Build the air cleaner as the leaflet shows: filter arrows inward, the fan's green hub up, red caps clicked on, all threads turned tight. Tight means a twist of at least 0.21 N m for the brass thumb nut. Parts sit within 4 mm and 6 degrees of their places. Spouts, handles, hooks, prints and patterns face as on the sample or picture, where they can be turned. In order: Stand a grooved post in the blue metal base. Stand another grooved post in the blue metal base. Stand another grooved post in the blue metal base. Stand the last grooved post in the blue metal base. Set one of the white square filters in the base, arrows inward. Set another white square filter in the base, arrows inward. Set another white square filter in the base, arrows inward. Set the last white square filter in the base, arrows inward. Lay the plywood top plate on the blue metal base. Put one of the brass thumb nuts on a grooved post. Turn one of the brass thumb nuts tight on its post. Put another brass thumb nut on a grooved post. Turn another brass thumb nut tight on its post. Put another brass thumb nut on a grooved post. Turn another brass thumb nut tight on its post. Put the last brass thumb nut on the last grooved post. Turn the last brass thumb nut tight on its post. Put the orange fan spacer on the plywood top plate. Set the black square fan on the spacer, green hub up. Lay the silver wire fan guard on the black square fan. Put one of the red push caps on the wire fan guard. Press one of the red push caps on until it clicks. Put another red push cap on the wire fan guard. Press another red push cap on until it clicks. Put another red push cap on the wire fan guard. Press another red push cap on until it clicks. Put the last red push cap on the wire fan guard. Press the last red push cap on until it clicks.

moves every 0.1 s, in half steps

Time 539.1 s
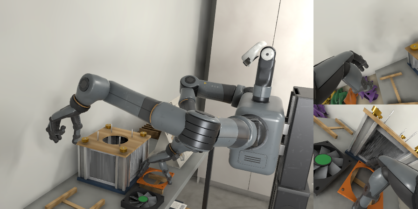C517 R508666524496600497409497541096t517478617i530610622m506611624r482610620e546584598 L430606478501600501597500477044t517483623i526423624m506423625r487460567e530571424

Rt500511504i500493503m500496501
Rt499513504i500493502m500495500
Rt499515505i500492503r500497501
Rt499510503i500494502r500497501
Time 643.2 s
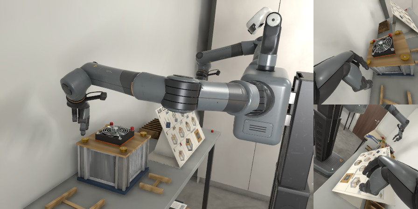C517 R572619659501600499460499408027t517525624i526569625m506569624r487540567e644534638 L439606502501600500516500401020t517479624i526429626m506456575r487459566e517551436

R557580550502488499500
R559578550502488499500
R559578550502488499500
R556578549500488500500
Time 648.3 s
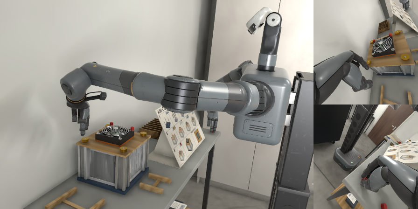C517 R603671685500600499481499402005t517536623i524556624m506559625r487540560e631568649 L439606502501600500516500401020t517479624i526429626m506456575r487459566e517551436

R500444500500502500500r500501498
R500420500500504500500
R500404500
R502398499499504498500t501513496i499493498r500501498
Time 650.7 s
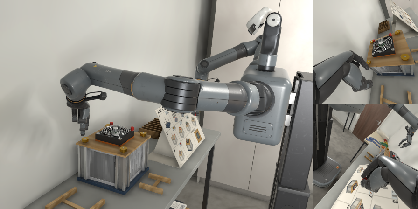C517 R561621612502600500461501408004t517536623i524555625m506558625r486543557e644532638 L439606502501600500516500401020t517479624i526429626m506456575r487459566e517551436

R452498427
R466500452498502501500
R476500469500502500500
R479500475500502500500t501514495i499493497m500490495e484542518
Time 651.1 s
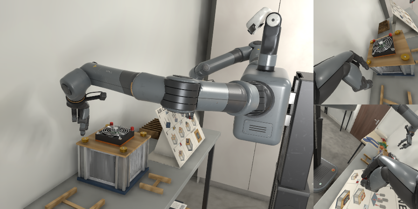C517 R552620597502600500458501409004t517536623i524555625m506558625r486543557e638541644 L439606502501600500516500401020t517479624i526429626m506456575r487459566e517551436

R481500474t500511497i500494498m500491496e490560520
R482502467498498501500e492616526
R472498469499502503500e485670520 Le500498500
R450494460501508502500t501514496e452656512
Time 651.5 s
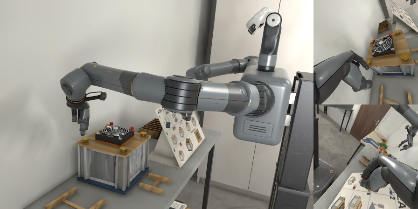C517 R547620591501600499458500409005t517535624i524555625m506558625r486543557e635566649 L439606502501600500516500401020t517479624i526429626m506456575r487459566e517551436

R430492440501510502500t501514495e409608503
R420492425501506502500t502516494i500494497
R419492423500504500500t502517494i499493497m500490495
R421492427500504500500t502518493i499492496m500489494
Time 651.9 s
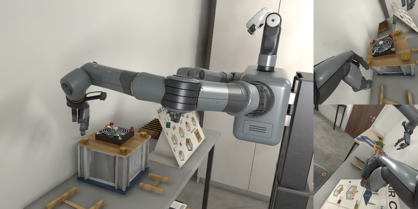C517 R533619579501600500453500412005t517535623i524555624m506558625r486543557e613585648 L439606502501600500516500401020t517479624i526429626m506456575r487459566e517551436

R422492429501506502500
R423492430501506502500
R421492431499504503500i499493497
R421492431499504503500
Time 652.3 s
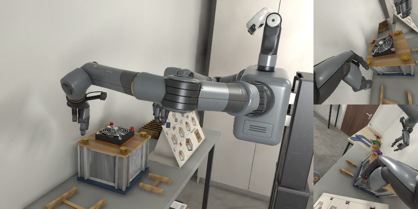C517 R513617562501600500449501414004t517536623i524555624m506558624r486543557e589591640 L439606502501600500516500401020t517479624i526429626m506456575r487459566e517551436

R420492429499506503500
R420492429501506502500
R421492431501506502500
R422492433499506503500
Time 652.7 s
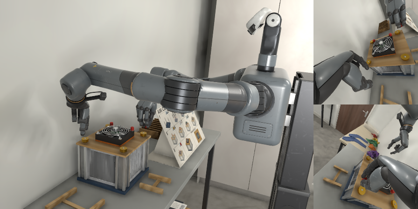C517 R496615546501600500445501416004t517536623i524555624m506558624r486543557e569590627 L439606502501600500516500401020t517479624i526429626m506456575r487459566e517551436

R419492432498506501500
R419492432
R423494435499506503500
R430494440499510503500
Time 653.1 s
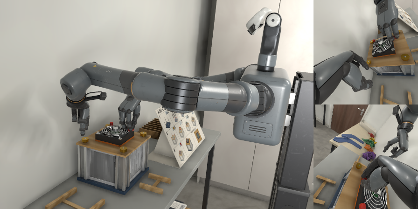C517 R481614533502600500443501418004t517536623i524555624m506558624r486543557e555586610 L439606502501600500516500401020t517479624i526429626m506456575r487459566e517551436

R445496455501510502500
R470504479499510503500
R489512496499508503500
hold
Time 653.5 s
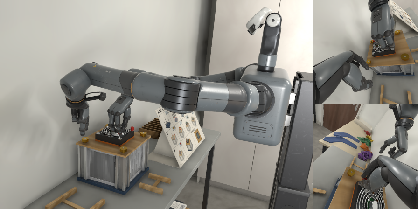C517 R471614524501600500436501423004t517536623i524555624m506558624r486543557e551584602 L439606502501600500516500401020t517479624i526429626m506456575r487459566e517551436

hold
hold
hold
R501508502
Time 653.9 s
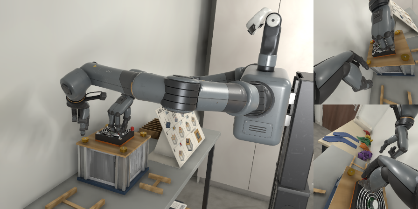C517 R471615525501600499436500423004t517536623i524555624m506558624r486543557e551584603 L439606502501600500516500401020t517479624i526429626m506456575r487459566e517551436

R500516504501500502500
R500518504
R501514502
hold
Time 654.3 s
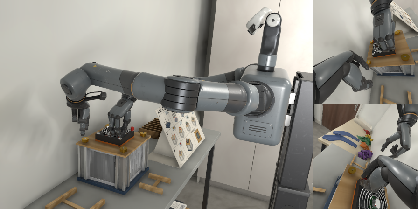C517 R471618525500600500436500423004t517536623i524555624m506558624r486543557e552586603 L439606502501600500516500401020t517479624i526429626m506456575r487459566e517551436

R500502500t500514495i500494498m500490495
Rt500511497i500495499m500491496
hold
hold
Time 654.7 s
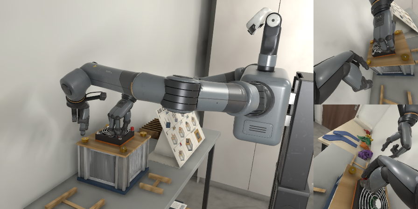C517 R471618525500600500436500423005t517535623i524555624m506558624r486543557e552586603 L439606502501600500516500401020t517479624i526429626m506456575r487459566e517551436

R500502500t500513496m500492496
R500504500
hold
hold
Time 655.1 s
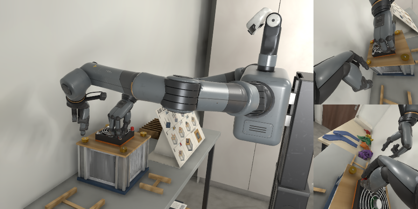C517 R471619525500600500436500423005t517535623i524555625m506558624r486543557e552586603 L439606502501600500516500401020t517479624i526429626m506456575r487459566e517551436

hold
Rt500506498i500498499m500496498
Rt501500500i500499500m500499500
Rt500499500i500501500m500501500
Rt500499500i500502500m500502500
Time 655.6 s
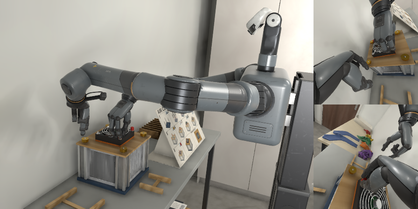C517 R471619525500600500436500423008t517533624i524556625m506559625r486543557e552586603 L439606502501600500516500401020t517479624i526429626m506456575r487459566e517551436

Rt500498500i500503500m500502500
Rt500498500i500503500m500503500
Rt500492500i501511500m500508500r500499504
Rt500494500m500506500r500499505
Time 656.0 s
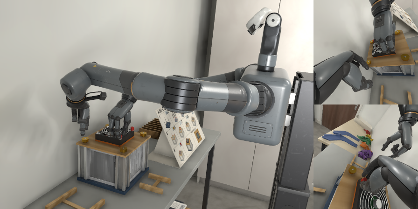C517 R471619525500600500436500423019t517529624i525563625m506565625r487542558e552586603 L439606502501600500516500401020t517479624i526429626m506456575r487459566e517551436

Rt500496500i501507500r500499505
Rr500499505
Rr500499505
Rr500499504
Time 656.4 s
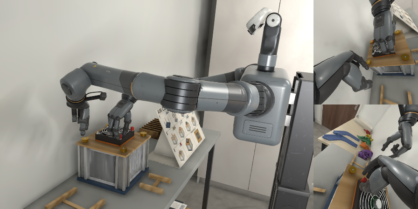C517 R471619525500600500436500423024t517526624i525567625m506567625r487541565e552586603 L439606502501600500516500401020t517479624i526429626m506456575r487459566e517551436

hold
hold
R500496500
R501488502r500500501
R501482502
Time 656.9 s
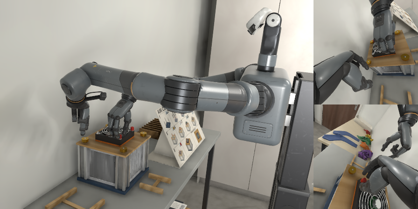C517 R471618525500600500436500423024t517526624i525567625m506567625r487541566e552586603 L439606502501600500516500401020t517479624i526429626m506456575r487459566e517551436

R500482500
R500486500
hold
hold
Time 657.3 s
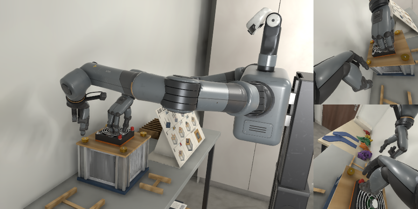C517 R471615525500600500436500423024t517526624i525567625m506567625r487541567e551585603 L439606502501600500516500401020t517479624i526429626m506456575r487459566e517551436

hold
Rt500506500i500495500m500495500
hold
Ri500495500m500494500
Rt500505500i500495500m500494500
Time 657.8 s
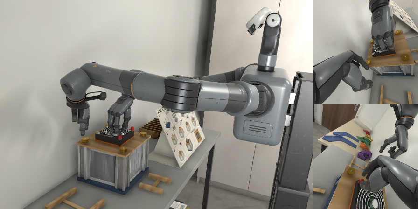C517 R471615525500600500436500423013t517532624i525562625m506561625r487541567e551585603 L439606502501600500516500401020t517479624i526429626m506456575r487459566e517551436

Rt500505500i500495500m500494500
Rt500505500i499495500m500494500
Rt500505500i499494500m500494500
Rt500505500i499494500m500494500
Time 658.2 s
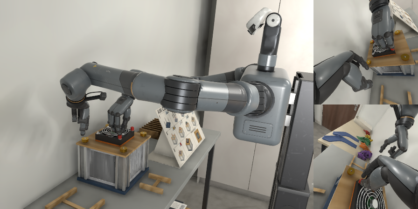C517 R471615525500600500436500423001t517537624i524556625m506554625r487541567e551585603 L439606502501600500516500401020t517479624i526429626m506456575r487459566e517551436

Rt500505500i499494500
Rt500505499i500497499m500497499
Rt501515495i499492497m500493496r500500498
Rt502518493i499490496m500492495r500500497
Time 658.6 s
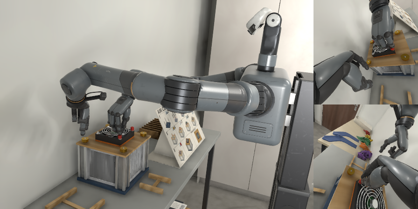C517 R471615525500600500436500423000t517541624i524553625m506550624r487541567e551585603 L439606502501600500516500401020t517479624i526429626m506456575r487459566e517551436

Rt502518493
Rt501509497i500494498m500497499r500500497
R502504499t500502499i500498499m500501500r500500497
R502514499t500501499r500500497
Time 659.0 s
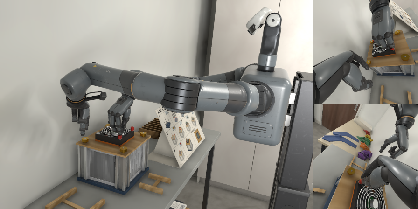C517 R471615525500600500436500423000t517543623i524553625m506550624r487541563e551585603 L439606502501600500516500401020t517479624i526429626m506456575r487459566e517551436

R500522500t500501499i500498499r500501498
R501524502t500503499
R501530502t502515494i499492497m500495498
R499536503t504527488i499486494m500491496
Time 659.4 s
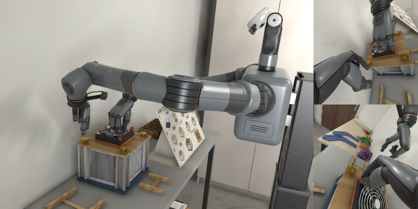C517 R472617525499600499436499423000t516542623i524552624m506547621r487542561e552586603 L440606502501600500516500401020t517479624i526429626m506456575r487459566e517551436

R498538501t505532483i499483492m500487494r500500498
Rt505531484
R496528500r500501497
R494516501e499494503
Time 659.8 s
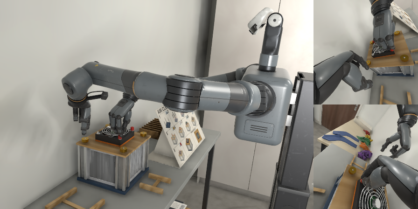C517 R472617525499600500436499423000t516544622i524552624m506545621r487542558e552586603 L440606502501600500516500401020t517479624i526429626m506456575r487459566e517551436

R496502500r500501498e499492503
R496490502e498492501
R496486502
R498490501t504526487i499485493m500492495
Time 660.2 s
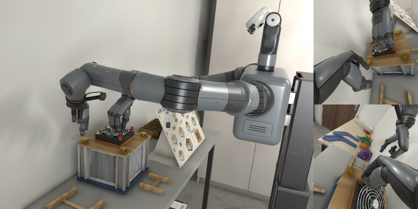C517 R471616525500600500436500423000t517544622i524552624m506546622r486543557e551584603 L439606502501600500516500401020t517479624i526429626m506456575r487459566e517551436

Rt504527486i499484493m500491494
Rt505529485i499483492
hold
R500500500t505528485
Rt504523489i499487494m500494496r500500501
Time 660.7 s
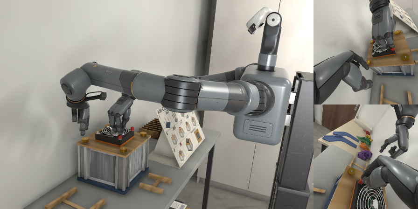C517 R471615525500600500436500423000t517545622i524552625m506546622r486543557e551584603 L439606502501600500516500401020t517479624i526429626m506456575r487459566e517551436

Rt501506496i500502499m500505500r500498504
Rt500486501i501512501m500516503r500500506
Rt499480501i501515501m500519503r500498508
Ri501511500m500515502r500499507
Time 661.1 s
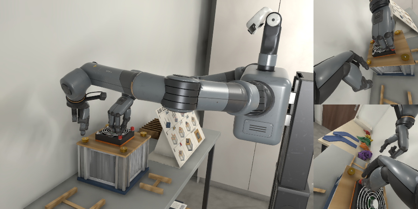C517 R471615525500600500436500423000t517541622i525558625m506556624r487542561e551584603 L439606502501600500516500401020t517479624i526429626m506456575r487459566e517551436

Rt500490501i501507500m500508501r500499504
Rm500503500
Ri500501500
hold
Rt500501500
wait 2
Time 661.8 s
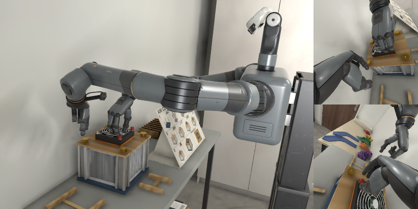C517 R471615525500600500436500423025t517526624i525568625m506568625r487541567e551584603 L439606502501600500516500401020t517479624i526429626m506456575r487459566e517551436

R500504500
R500514500
R500520500
R500518500
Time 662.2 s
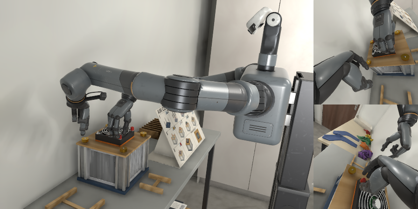C517 R471618525500600500436500423024t517527624i525568625m506568625r487541567e552585603 L439606502501600500516500401020t517479624i526429626m506456575r487459566e517551436

R500512500
hold
hold
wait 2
Rt500503500i500496500m500496500
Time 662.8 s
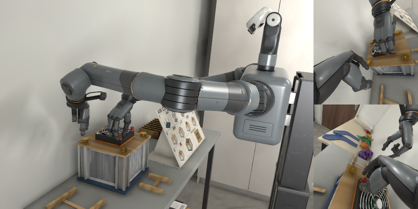C517 R471620525500600500436500423024t517527624i525568625m506568625r487541567e552586603 L439606502501600500516500401020t517479624i526429626m506456575r487459566e517551436

Rt500505500i499494500m500494500
Rt500505500i499494500
Rt500505500i499494500m500494500
Rt500504500i499494500m500494500
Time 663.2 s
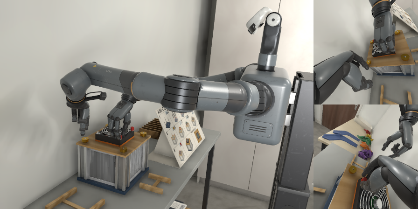C517 R471620525500600500436500423012t517532624i525560625m506560625r487541567e552586603 L439606502501600500516500401020t517479624i526429626m506456575r487459566e517551436

Rt500504500i499493500m500494500
Rt500499500i499493500m500494500
Rt501505498i500496498m500497498
Rt501513496i500494497m500495497r500500498
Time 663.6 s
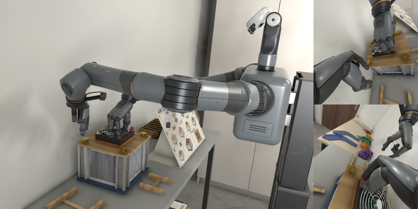C517 R471619525500600500436500423008t517532624i524556625m506557625r487541567e552586603 L439606502501600500516500401020t517479624i526429626m506456575r487459566e517551436

Rt502521493i499492496m500492495r500500497
Rt502518494m500493496
Rt502514496i499494498m500494497r500500497
Rt501513496r500500497
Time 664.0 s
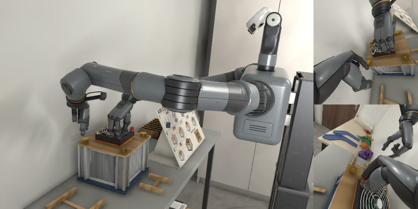C517 R471620525500600500436500423006t517534623i524557625m506557624r487541563e552586603 L439606502501600500516500401020t517479624i526429626m506456575r487459566e517551436

hold
Rr500500497
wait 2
R500498500r500501497
R500496500
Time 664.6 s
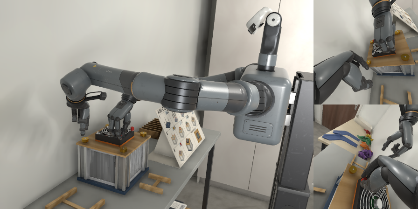C517 R471620525500600500436500423006t517534623i524557625m506557624r487541559e552586603 L439606502501600500516500401020t517479624i526429626m506456575r487459566e517551436

R500494500
R500492500t501514495i499492497r500501499
Rt501516495m500493497
Rt502518493i499491496m500492496
Rt502519493i499490496
hold
Rt501514495i499493497m500494497
Rt500505499i500498499m500498499
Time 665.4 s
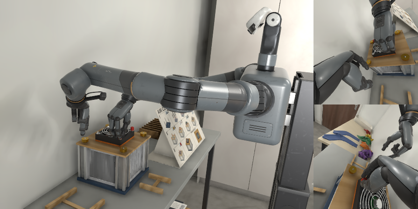C517 R471619525500600500436500423005t517534623i524556625m506557625r486542557e552586603 L439606502501600500516500401020t517479624i526429626m506456575r487459566e517551436

Rt500499500i500501500m500501500
Rt500499500i500501500m500501500
Rt500499500i500502500m500502500
R503500501t500498500i500502500m500503500
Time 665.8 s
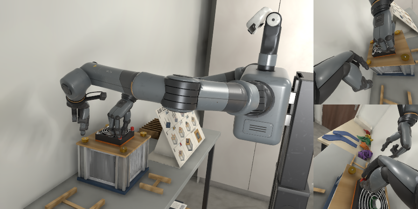C517 R471618525500600500436500423010t517532624i525558625m506559625r486542557e552585603 L439606502501600500516500401020t517479624i526429626m506456575r487459566e517550436

Rt500495500i501507500m500507500r500499502
Rt500493500i501509500m500509500r500499505
Rt500495500r500499505
Rr500499506
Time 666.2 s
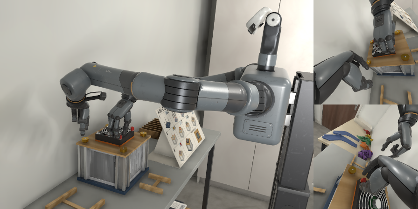C517 R471618525500600500436500423025t517526624i525567625m506567625r487541561e552586603 L439606502501600500516500401020t517479624i526429626m506456575r487459566e517551436

Rr500499505
Rr500499504
Rr500500503
hold
hold
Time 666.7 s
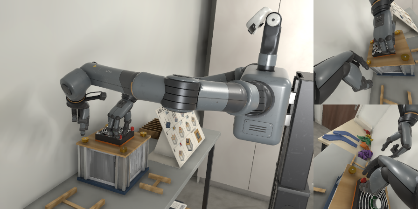C517 R471619525500600500436500423026t516526624i525568625m506568625r487540566e552586603 L439606502501600500516500401020t517479624i526429626m506456575r487459566e517551436

R500478500t500499500i500501500m500501500
R501454502
R503430505500502500500
R508420516500506500500
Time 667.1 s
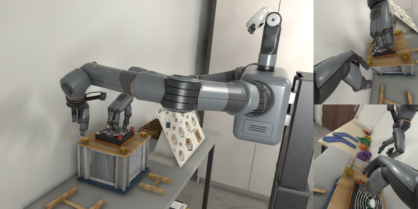C517 R471610526500600500436500423027t516525624i525569625m506569625r487541567e551582603 L439606502501600500516500401020t517479624i526429626m506456575r487459566e517551436

R522438547500514500500
R536468580499522498500
R540488598499526498500
R542498602500528500500e555512578
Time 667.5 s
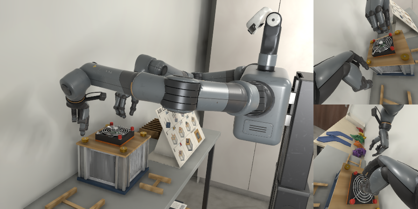C517 R477601537500600499427500432028t516525624i525569625m506569625r487541567e557582616 L439606502501600500516500401020t517479624i526429626m506456575r487459566e517551436

R544502601500528500500
R543502599500528500500
R543502599501528497500
R541502600501528497500
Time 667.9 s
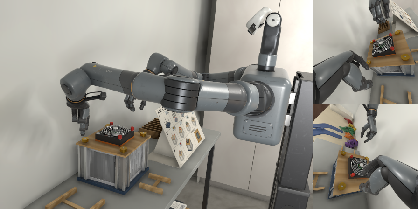C517 R487601562500600499413499451028t516525624i525569625m506569625r487541567e571584631 L439606502501600500516500401020t517479624i526429626m506456575r487459566e517551436

R541502600499528498500
R542502602500528500500
R544500601502526499500
R543500599501526497500
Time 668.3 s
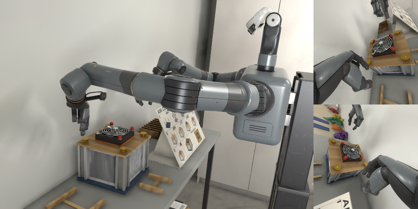C517 R496601584499600499405499470028t516525624i525569625m506569625r487541567e588585642 L439606502501600500516500401020t517479624i526429626m506456575r487459566e517551436

R542500597501528497500
R542500597502528499500
R543500599500528500500e584474524
R545500598500528500500
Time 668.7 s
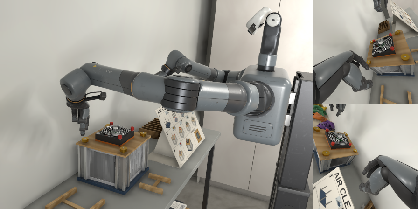C517 R505601606500600499400500491028t516525624i525569625m506569625r487541567e606581648 L439606502501600500516500401020t517479624i526429626m506456575r487459566e517551436

R550500596502528499500
R554500591501528497500
R562500588499528498500
R565500586500528500500
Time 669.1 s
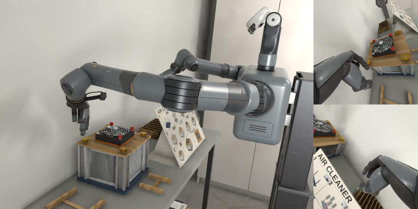C517 R517601626500600499401500512028t516525624i525569625m506569625r487541567e626573650 L439606502501600500516500401020t517479624i526429626m506456575r487459566e517551436

R570500582502528499500
R570500577501526497500e576492482
R570502577500526500500e565532478
R572502581500528500500e563552474
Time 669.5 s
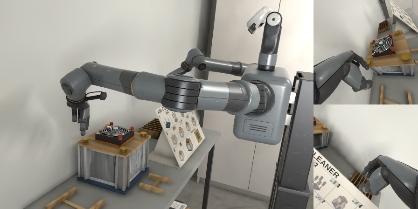C517 R532601643499600499405499532028t516525624i525569625m506569625r487541567e644571646 L439606502501600500516500401020t517479624i526429626m506456575r487459566e517551436

R574502582501530497500
R574500582501530497500
R574502582501528497500
R574502582501528497500
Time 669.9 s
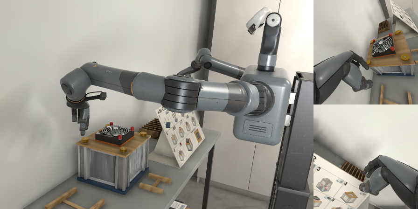C517 R548601661500600500414500551028t516525624i525569625m506569625r487541567e654582640 L439606502501600500516500401020t517479624i526429626m506456575r487459566e517551436

R574502582500528500500
R573502583500528500500
R572502581499530498500
R573504578499528498500e521508483
